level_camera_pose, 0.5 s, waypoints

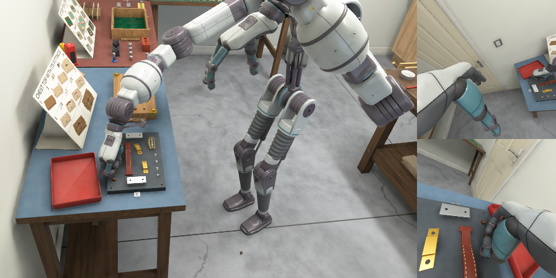R -272 1082 1053, 0 100 -1, -32 -1 -95, 3, tips 24 40 133, 27 72 136, 8 55 93. L 112 490 859, 0 100 0, 86 0 51, 119, tips 21 14 152, 30 -130 154, 6 -130 154. Base. Camera 1906, 6 64 77, 99 -10 0
R432771513500600499468499405003t500500500i500500500m500500500 L528623465500600500586500551119t500500500i500500500m500500500 B500500500

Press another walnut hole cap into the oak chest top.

R432771513500600499468499405000t500503499i500496498m500499496
